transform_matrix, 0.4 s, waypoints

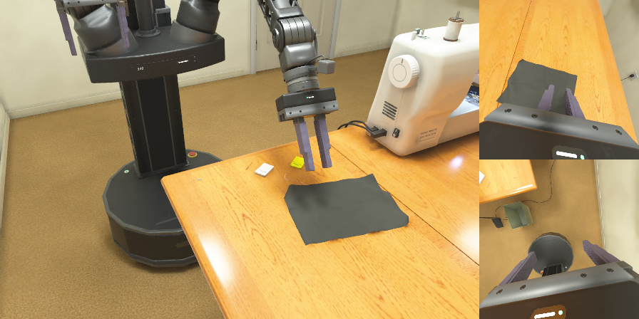R 374 -196 252, 0 0 -100, 0 -100 0, 110. L 836 128 102, 60 -8 -80, -14 -99 -1, 25. Camera 1330 -266 541, -75 34 -57, 42 91 -1
right matrix: 1.000 0.000 -0.002 0.374 0.000 -1.000 0.000 -0.196 -0.002 0.000 -1.000 0.252; gripper: 0.110
left matrix: 0.787 -0.143 0.600 0.836 -0.119 -0.990 -0.079 0.128 0.605 -0.009 -0.796 0.102; gripper: 0.025

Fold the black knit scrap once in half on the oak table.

right matrix: 1.000 0.000 -0.001 0.374 0.000 -1.000 0.000 -0.196 -0.001 0.000 -1.000 0.252
left matrix: 0.780 -0.211 0.589 0.838 -0.170 -0.978 -0.124 0.109 0.602 -0.004 -0.799 0.108; gripper: 0.022
